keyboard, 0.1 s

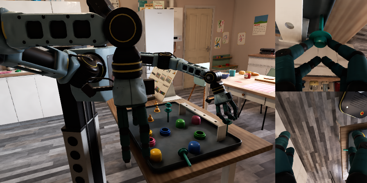R -23 200 326, 0 100 0, -16 0 99, 112, tips 19 -66 131, 19 66 131, -19 66 131, -19 -66 131. L 433 384 734, 29 87 -41, 82 0 57, 24, tips 18 19 131, 19 -21 131, -19 -7 127, -19 8 127. Base. Camera 492, -1 29 96, 100 5 0

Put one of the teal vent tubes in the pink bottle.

L> r13 w1 x15
